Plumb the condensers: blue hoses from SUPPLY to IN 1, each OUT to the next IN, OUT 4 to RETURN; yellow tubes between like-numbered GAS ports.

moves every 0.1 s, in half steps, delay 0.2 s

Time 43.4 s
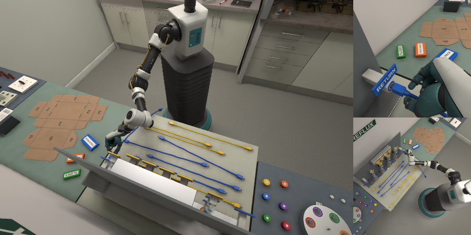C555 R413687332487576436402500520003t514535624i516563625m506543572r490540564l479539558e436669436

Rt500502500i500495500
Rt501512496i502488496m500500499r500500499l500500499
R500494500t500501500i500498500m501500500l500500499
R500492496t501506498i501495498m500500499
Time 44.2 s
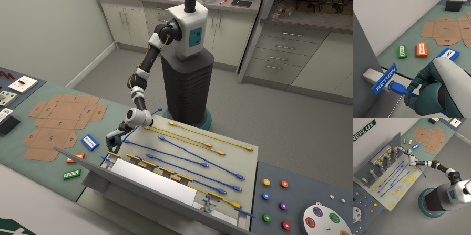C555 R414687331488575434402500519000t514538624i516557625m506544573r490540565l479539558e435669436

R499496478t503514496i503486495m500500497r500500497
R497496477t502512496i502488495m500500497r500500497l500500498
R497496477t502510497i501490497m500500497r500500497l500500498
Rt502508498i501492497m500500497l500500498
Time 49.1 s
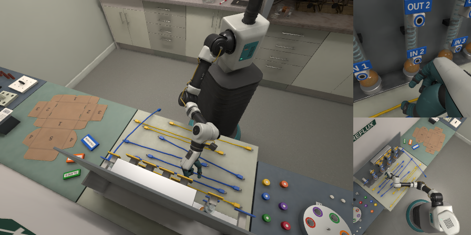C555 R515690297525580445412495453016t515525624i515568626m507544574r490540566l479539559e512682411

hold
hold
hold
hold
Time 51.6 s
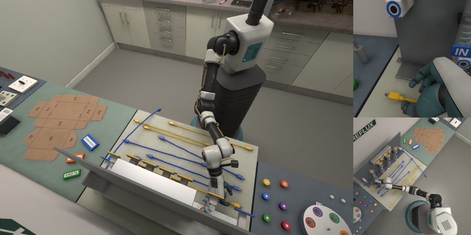C555 R552699277558577473458500409016t515525624i515568626m507544574r490540566l479539559e535678393

R539530482494496499500
R527530488496498500500
R512522497
R504518502
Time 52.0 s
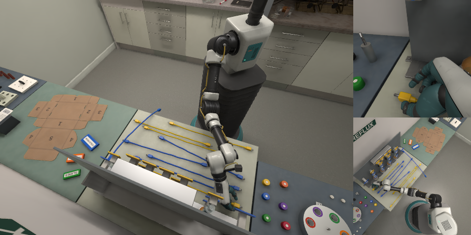C555 R559706273560575472462496408016t515525624i515568626m507544574r490540566l479539559e541678391

R501514503t500501500i500497500
R501508503t501506499i501493498m500500499r500500499l500500499
R501504503t500505500i500494500m499500500r500500501l501500500
R504502502i500495500l500500501
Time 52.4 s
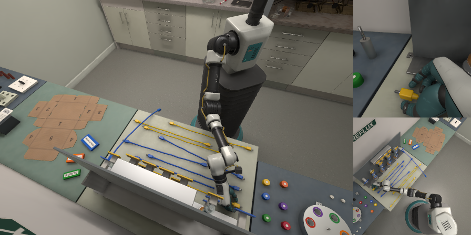C555 R559710272560574471462495408015t516526624i515567626m507544574r490540566l479539559e543678390

R504500500500500500500t498503500r500500501l500500501
Rt498504500i501494500
Rt498504500
Rt498500500i500497500
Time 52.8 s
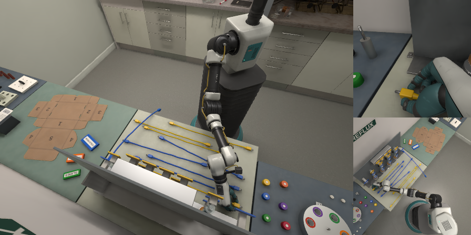C555 R560710272560574471462495408007t517530624i516561626m506544574r490540567l479539560e543678390

Rt499511496i502488495m501500498r500500498l500500498
R501498503t500522492i504478490m501500497r500500497l501500497
R501482503t501531487i505472486m500500497r500500497
R501460503m500500497r500500497l501501497
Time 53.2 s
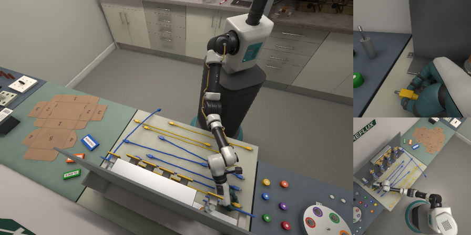C555 R560710272560574471462495408004t517531624i516557625m506544573r490540565l478539559e543677390

R503434503t502523492i502479491m500500497r500500497
R507418505498498499500t503514495i501487495m500500497r500500497l501500498
R517408510497494501500t503514496i502488496m500500497r500500497l500500498
R529404513496490500500m500500497l500500498
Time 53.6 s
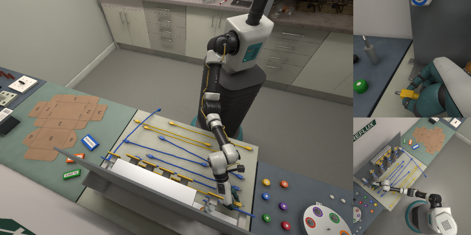C555 R560701272560574471462495408003t515532624i516557625m506544569r490540562l479540555e542677390

R538402517494486499500m500500497r500501497l500500498
R547400518493482501500i502487495m500500497l500501498
R550404520495482502500t501515495i502485494m500500497
R553402519493482501500t501514496i502486495m500501498r499501498l500501499
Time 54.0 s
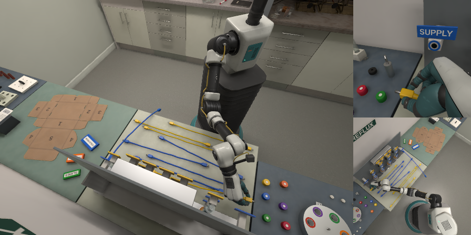C555 R567681275562573473469491405003t517532624i516558626m506544566r490540558l479540553e542676388

R553402519492482503500t501515495i502485494m500501498l500501499
R554400517490482502500t501514495i502487495r500501499
R552402516488484501500r500502499
R552400516488484501500
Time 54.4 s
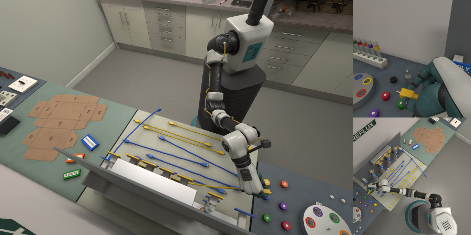C555 R578661278564573477482485403004t517532624i516558625m506545563r490541556l478541551e546672384

R550400516488484501500t501514496
R550400516486482498500
R549400517484482497500
R547404518483484499500
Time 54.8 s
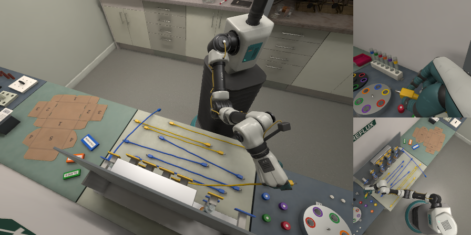C555 R589640281566572479494477403004t517532624i516558625m506545562r490543556l478541551e553665378

R542412519483486499500
R536428518486490498500
R526448516490492498500
R515468511494496499500
